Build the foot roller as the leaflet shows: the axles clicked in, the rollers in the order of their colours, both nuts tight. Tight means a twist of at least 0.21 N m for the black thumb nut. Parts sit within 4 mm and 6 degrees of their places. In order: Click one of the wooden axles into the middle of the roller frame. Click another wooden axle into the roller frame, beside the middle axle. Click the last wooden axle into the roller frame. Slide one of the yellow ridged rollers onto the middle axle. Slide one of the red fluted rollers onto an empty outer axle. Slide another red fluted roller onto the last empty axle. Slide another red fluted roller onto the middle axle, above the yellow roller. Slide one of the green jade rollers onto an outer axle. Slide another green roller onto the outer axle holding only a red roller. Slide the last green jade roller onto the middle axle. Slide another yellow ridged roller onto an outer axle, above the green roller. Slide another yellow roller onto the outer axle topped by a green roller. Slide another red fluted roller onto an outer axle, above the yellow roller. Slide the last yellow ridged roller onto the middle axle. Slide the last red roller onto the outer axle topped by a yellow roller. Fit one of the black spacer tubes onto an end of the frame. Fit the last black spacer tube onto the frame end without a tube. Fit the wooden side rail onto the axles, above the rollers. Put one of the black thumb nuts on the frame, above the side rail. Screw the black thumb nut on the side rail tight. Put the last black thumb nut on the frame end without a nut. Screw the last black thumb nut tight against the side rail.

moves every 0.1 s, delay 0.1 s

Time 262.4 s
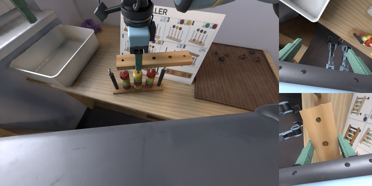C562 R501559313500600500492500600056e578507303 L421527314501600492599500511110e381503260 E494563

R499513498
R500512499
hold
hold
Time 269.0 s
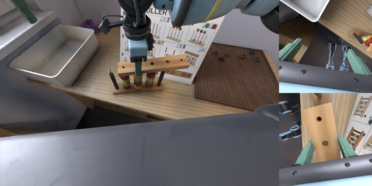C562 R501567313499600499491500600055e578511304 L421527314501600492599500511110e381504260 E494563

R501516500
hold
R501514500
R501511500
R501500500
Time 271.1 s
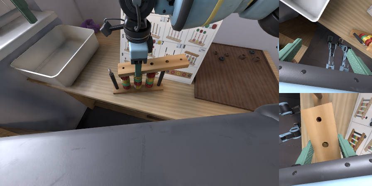C562 R501568314498600500490500599056e579513305 L421527314501600492599500511110e381504260 E494563

R501487500
R501486500500501500500e500489497
R500492500
hold
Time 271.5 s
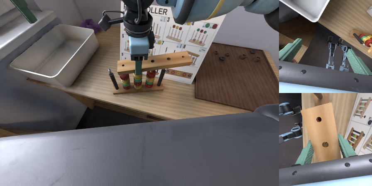C562 R501564313497600499491501600056e579510304 L421527314501600492599500511110e381503260 E494563

hold
R500500500
hold
R500500500500500499500
R500500500500500498500
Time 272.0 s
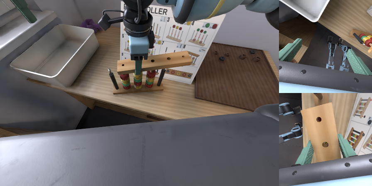C562 R501564313497600499491501600056e579510304 L421527314501600492599500511110e381503260 E494563

R500500500500500498500
hold
R501507500
R501519500
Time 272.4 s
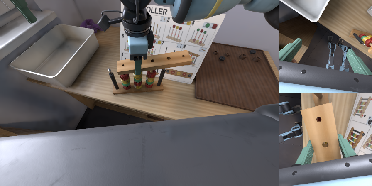C562 R501565313499600499491501600056e578510304 L421527314501600492599500511110e381503260 E494563

R500522499
hold
R500512499
R500512500499500499500
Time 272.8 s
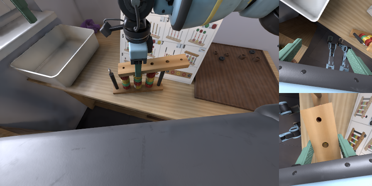C562 R501568314499600500491500600056e578512305 L421527314501600492599500511110e381504260 E494563

hold
R500505500
R500494500
R500488500499501499500
R499489500
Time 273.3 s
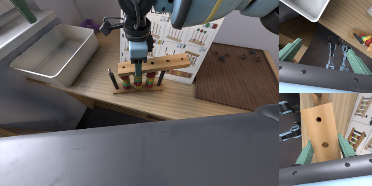C562 R501567313499600499491501600056e578511304 L421527314501600491599500511110e381503260 E494563

hold
hold
hold
R500502500500499506500
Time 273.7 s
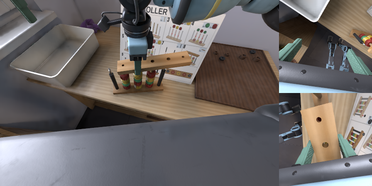C562 R501565313499600499491501600056e578510304 L421527314501600492599500511110e381503260 E494563

R500504500499499511500
R500503500499500508500
R500502500
R499514500500500501500
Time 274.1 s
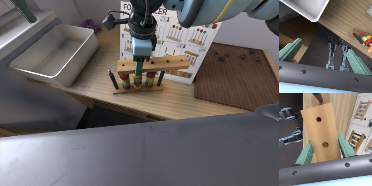C562 R501566313490599498490501600056e583513304 L421527314501600492599500511110e381503260 E494563

R499524500
R500520500
hold
hold
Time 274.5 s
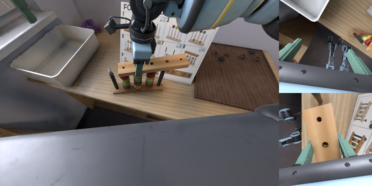C562 R500569314488599500490499600056e583515305 L421527314501600492599500511110e381504260 E494563

R501503500e499499500
R501490500e499491498
R500488500
R499491499
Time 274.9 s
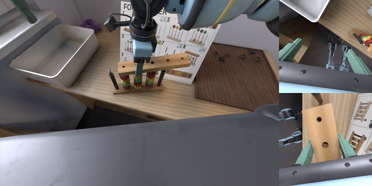C562 R501566314488599498491501600056e584513303 L421527314501600491599500511110e381503259 E494563

hold
hold
hold
hold
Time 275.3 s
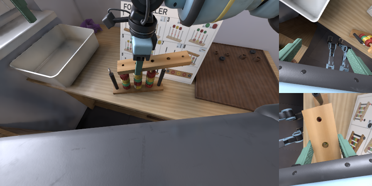C562 R500565314488599498490501600056e583512303 L421527314501600492599500511110e381503260 E494563

R500513500
R500524500
R501519500
hold
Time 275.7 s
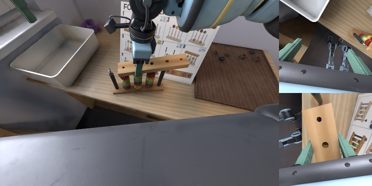C562 R500569314488599499490500600056e583514304 L421527314501600492599500511110e381504260 E494563

R501515500
hold
R501513500
R501508500
R501503500
R501502500
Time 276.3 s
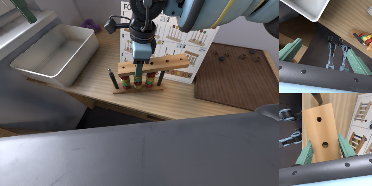C562 R500569314488599499490500600056e584514304 L421527314501600492599500511110e381504260 E494563

hold
hold
R501501500
R501500500
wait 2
R500500500500500502500
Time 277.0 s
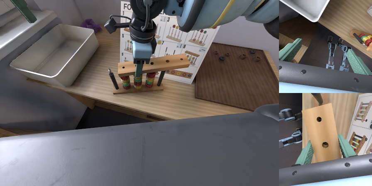C562 R500568314488599498490501600056e584514304 L421527314501600492599500511110e381503260 E494563

R500499500499500504500
R500500498499502504500
R500501497500503502500
hold
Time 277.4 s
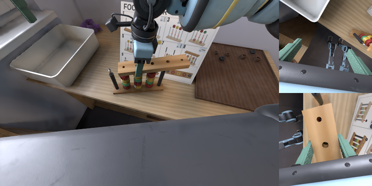C562 R500568313485599498492501600056e585515304 L421527314501600492599500511110e381503260 E494563

hold
R500501501499499501500
R499501502499498501500
R499501504500496501500
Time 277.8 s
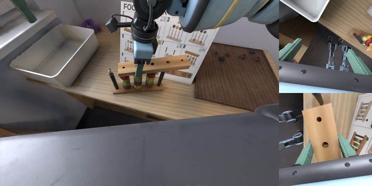C562 R501568313486599498492501600056e585515304 L421527314501600492599500511110e381503260 E494563

R499501504500496501500
hold
hold
R500501499500501502500
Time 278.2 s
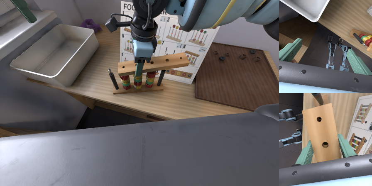C562 R500568314486599497488501599056e585515304 L421527314501600492599500511110e381503260 E494563

R500501498500502502500
R500501498499502505500
R499502499499501508500
hold
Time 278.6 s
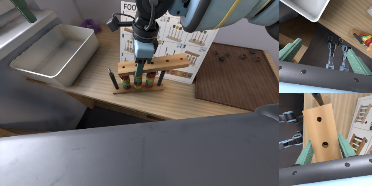C562 R500568314482598497490501599056e586516304 L421527314501600492599500511110e381503260 E494563

R500501500500501503500
hold
hold
R500495500500500502500
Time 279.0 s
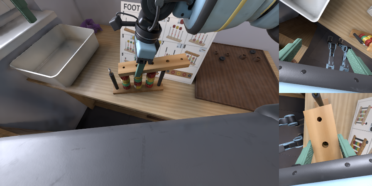C562 R500568314478598497490501600056e589517303 L421527314501600492599500511110e381503260 E494563

R499489500500500504500
R496483500500499507500
R490481498500499508500
R481484497500500506500e492494501
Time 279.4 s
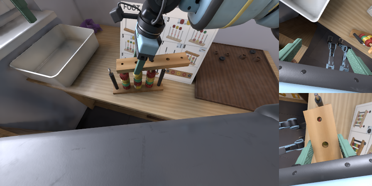C562 R499563314471596497489500599056e591517303 L421527314501600492599500511110e381503260 E494563

R474489496500500503500e480493504
R474494497e478493504
R478498497
R486500498
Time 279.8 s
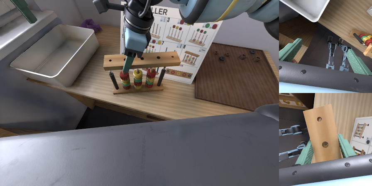C562 R489560312467594497489500599056e585515304 L421527314501600492599500511110e381503260 E494563

R493500499
hold
R500501500
hold
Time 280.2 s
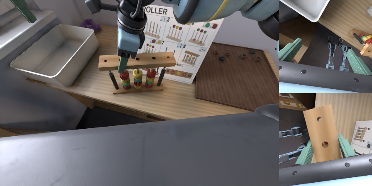C562 R486560312466594497489500599056e581514305 L421527314501600492599500511110e381503260 E494563

hold
R500506501501500499500
R499513502501501498500
R499516501
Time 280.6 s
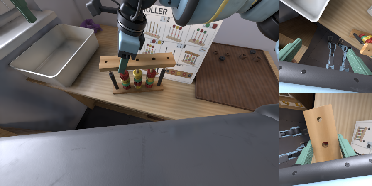C562 R486562312467594498490499599056e581515305 L421527314501600492599500511110e381503260 E494563

R500514500
R501508500
hold
hold
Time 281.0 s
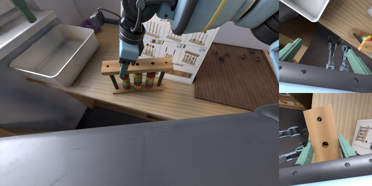C562 R485567312468595498490499600056e580518305 L421527314501600492599500511110e381503260 E494563

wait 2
R500500500500500499500
R500502500
R500512500
R500521500
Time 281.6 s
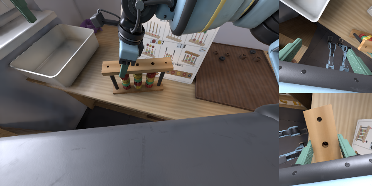C562 R485568312468595498491499600056e580518305 L421527314501600492599500511110e381503260 E494563

R500516500
hold
hold
hold
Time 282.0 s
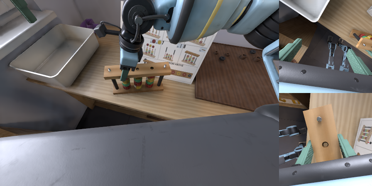C562 R486573312469595498491499600056e580520306 L421527314501600492599500511110e381503260 E494563

R500500500500500501510
R500501500500500501508
hold
hold
